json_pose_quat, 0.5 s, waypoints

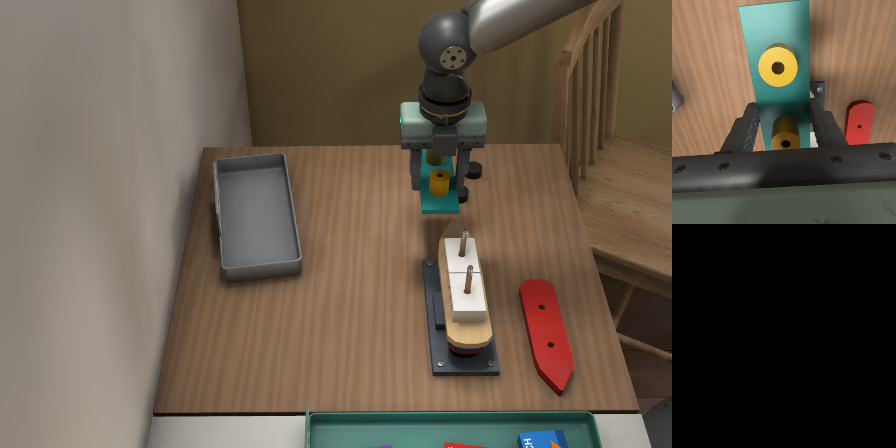R 619 -80 151, 0 0 -100, -100 -1 0, 51. Base. Camera 743 828 929, 2 -72 -69, -100 -1 -2
{"arm": {"position": [0.619, -0.080, 0.151], "rotation": [0.001, 0.710, -0.705, -0.002], "gripper": 0.051}, "base": [0.000, 0.000, 0.000]}

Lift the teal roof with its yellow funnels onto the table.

{"arm": {"position": [0.630, -0.149, 0.061], "rotation": [-0.002, 0.709, -0.705, 0.000], "gripper": 0.041}}
